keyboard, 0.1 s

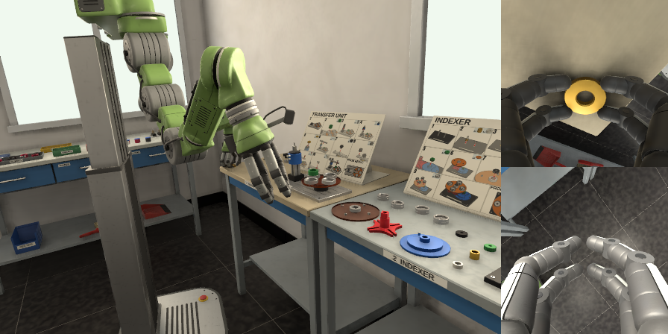R 34 216 605, 33 93 -15, -16 -10 -98, 4, tips 18 -10 147, 18 10 147, -18 10 147, -18 -10 147. L -137 458 1726, 0 100 0, -53 0 -85, 28, tips 18 23 130, 18 -21 130, -18 -21 130, -18 23 130. Base. Camera 455, -2 26 97, 100 8 0

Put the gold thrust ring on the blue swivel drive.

R> x1 L> r3 x15
